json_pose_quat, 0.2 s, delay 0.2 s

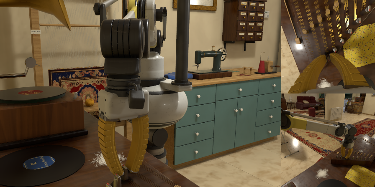R 494 651 79, 0 0 -100, 100 -1 0, 13. Camera 725 1103 343, -50 -84 -20, -86 51 0
{"arm": {"position": [0.494, 0.651, 0.079], "rotation": [0.001, 0.711, 0.703, 0.000], "gripper": 0.013}}

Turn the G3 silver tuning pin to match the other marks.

{"arm": {"position": [0.494, 0.651, 0.113], "rotation": [-0.008, 0.711, 0.703, 0.034], "gripper": 0.053}}
